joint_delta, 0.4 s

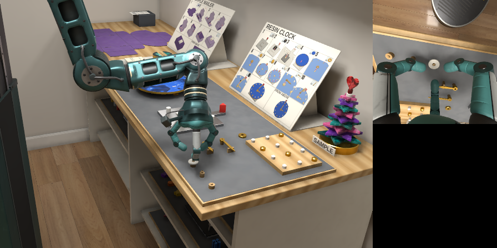R joints -9 7 91 -41 -102 -89, 419 -15 892, 0 0 -100, -2 100 0, 40, tips 0 -29 136, 25 14 136, -24 14 136. Torso joints 817. Base. Camera 320 -984 1467, 7 89 -45, 100 -6 4

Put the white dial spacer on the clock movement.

R500502436507548541499t500500500i500500500m500500500
